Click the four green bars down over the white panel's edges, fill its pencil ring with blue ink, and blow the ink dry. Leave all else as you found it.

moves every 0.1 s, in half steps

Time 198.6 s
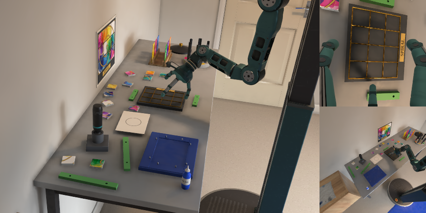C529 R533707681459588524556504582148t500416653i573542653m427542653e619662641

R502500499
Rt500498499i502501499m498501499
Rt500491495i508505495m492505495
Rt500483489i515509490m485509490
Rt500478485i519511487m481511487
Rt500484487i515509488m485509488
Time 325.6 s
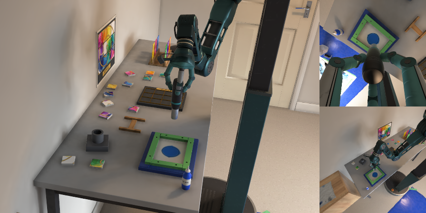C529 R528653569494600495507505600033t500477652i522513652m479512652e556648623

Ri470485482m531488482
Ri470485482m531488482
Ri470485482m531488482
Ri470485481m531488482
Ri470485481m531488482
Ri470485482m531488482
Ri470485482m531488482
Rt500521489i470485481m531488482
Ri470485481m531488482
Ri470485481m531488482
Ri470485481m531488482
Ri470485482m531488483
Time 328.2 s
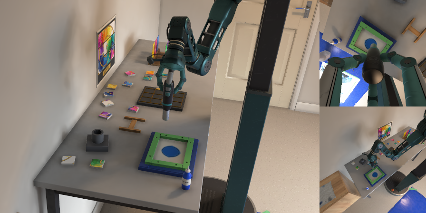C529 R517655570494600495518506598033t500477652i522513652m479512652e552648625

R396524513500526500500i470485482m531489483
R393526514499528503500i470485482m531489483
R393524514499530503500i470485481m531489482
R393524514499530503500i470485482m531489483
R392524513499528503500i470485482m531489483
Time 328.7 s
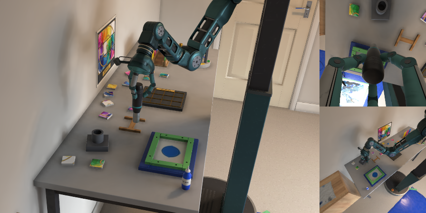C529 R488663574493600497543505590033t500477652i522513652m479512652e541643627

R392526513499528503500i470485482m531489483
R393526514499528503500i470485482m531489483
R396526513499528503500i470485482m531489483
R409526511499524503500i470485482m531489483
R428528508499520503500i470485482m531489483
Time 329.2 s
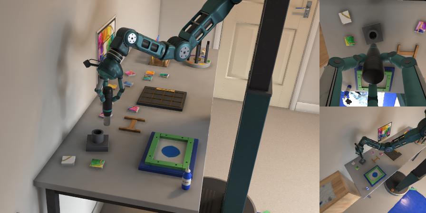C529 R460671578492600500564506576033t500477652i522513652m479512652e529633626

R451528505498514501500i470485482m531489483
R474524502498508501500i470485481m531489482
R489516501i470485481m531489482
R498506501501500502500i470485482m531489482
Ri470485482m531489482
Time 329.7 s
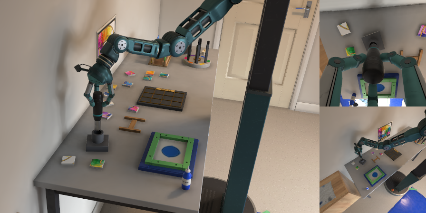C529 R452676579492600500570506571033t500477652i522513652m479512652e525629626

Ri470485482m531489482
Rt501521490i470485482m531489483
R500500500i470485482m531489483
R497504499499500498500i470485482m531489483
R496510497i470485482m531489483
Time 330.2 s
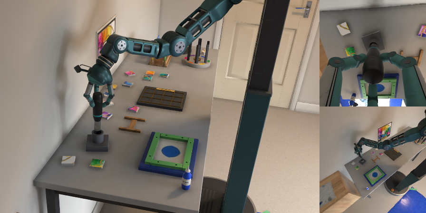C529 R452677579492600500570506572033t500477652i522513652m479512652e525628626

R496516497501500497500i470485482m531489483
R499522498i470485482m531489483
R499526498i470485482m531489483
R500530500i470485482m531489483
R500530500i470485482m531489483
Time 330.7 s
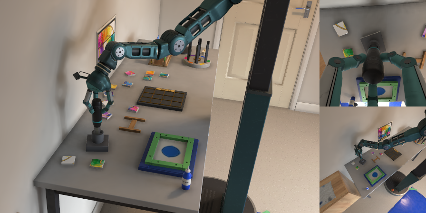C529 R451685578493600500570505572033t500477652i522513652m479512652e524627625

R500526500i470485481m531489482
R501522502i470485481m531489482
R500516500i470485482m531489483
R501512502i470485482m531489482
R500504500i470485482m531489483
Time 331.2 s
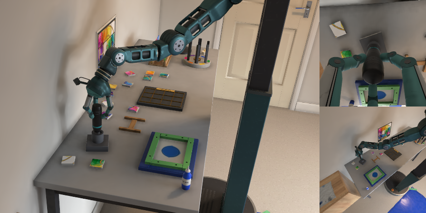C529 R451690578493600500570505572033t500477652i522513652m479512652e524627625

Ri470485481m531489482
Ri470485482m531489483
Ri470485482m531489482
Ri470485482m531489482
R500500500t500511496i484492493m517494493
Rt500501500i499500500m501500500
Rt500499500i501500500m499500500
Rt500499500i501501500m499501500
Rt500498499i501501499m499501499
Rt500498499i502501499m498501499
Rt500490500i507504500m492505500
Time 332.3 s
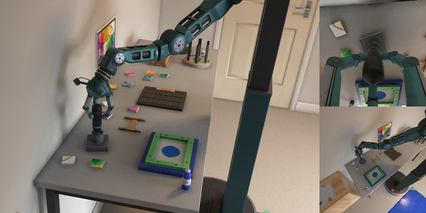C529 R451690578493600500570505572039t500473652i525515652m476514652e524627625

Rt500491500m493504500
Ri504502500
Rt500498500i501501500
R501492502
R501480502
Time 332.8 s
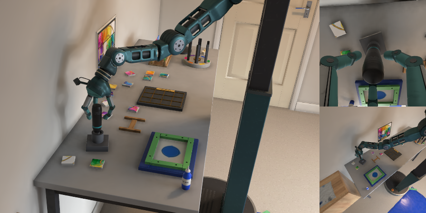C529 R452689578493600500570505572054t500465652i531518652m469518652e524627625

R500466500
R501454502
R506444504496500505500
R514440509489498510500
R523444515483498520500
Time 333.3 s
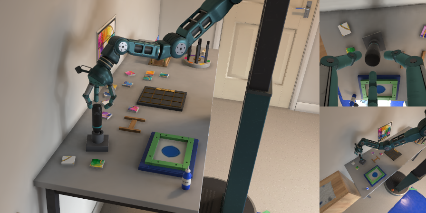C529 R453676579489599496569510572054t500465652i531518652m469518652e527632628

R532446522479498529500
R534454523477500530500
R531464520478500527500
R521478514483498520500
R507492505494498510500
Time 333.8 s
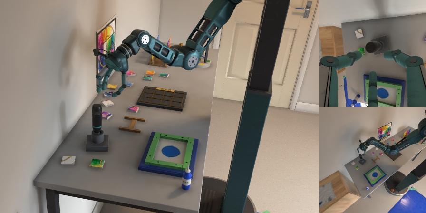C529 R460665584465591477562540567054t500465652i531518652m469518652e542648638

hold
hold
hold
hold
hold
